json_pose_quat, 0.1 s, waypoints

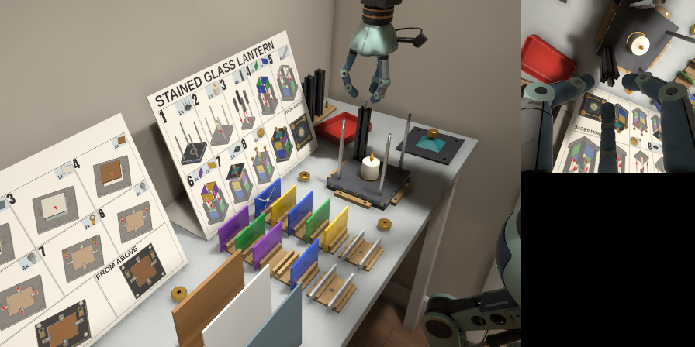R 371 -111 975, 0 4 -100, 20 98 4, 37, tips 0 -26 146, 23 13 147, -23 13 146. Base. Camera 158 774 1396, 39 -71 -58, -89 -46 -3
{"arm": {"position": [0.371, -0.111, 0.975], "rotation": [0.001, -0.103, -0.995, -0.018], "gripper": 0.037, "thumb": [0.000, -0.026, 0.146], "index": [0.023, 0.013, 0.147], "middle": [-0.023, 0.013, 0.146]}, "base": [0.000, 0.000, 0.000]}

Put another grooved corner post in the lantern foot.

{"arm": {"position": [0.376, -0.116, 0.981], "rotation": [0.004, -0.101, -0.995, -0.011], "gripper": 0.036, "index": [0.022, 0.012, 0.146]}}
